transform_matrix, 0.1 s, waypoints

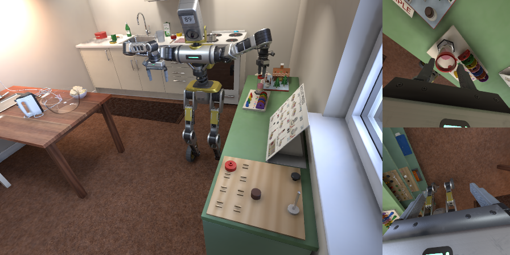R 373 -155 306, 0 0 -100, 0 -100 0, 110. L -95 454 177, 1 0 -100, 85 52 0, 54. Base. Camera 1480 546 831, -73 -34 -59, -35 93 -10
right matrix: 1.000 0.000 -0.001 0.373 0.000 -1.000 0.001 -0.155 -0.001 -0.001 -1.000 0.306; gripper: 0.110
left matrix: -0.521 0.854 0.005 -0.095 0.854 0.521 -0.004 0.454 -0.006 0.002 -1.000 0.177; gripper: 0.054
base: 0.000 0.000 0.000

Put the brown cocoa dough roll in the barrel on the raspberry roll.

left matrix: -0.521 0.853 -0.001 -0.093 0.853 0.521 0.003 0.454 0.003 0.001 -1.000 0.185
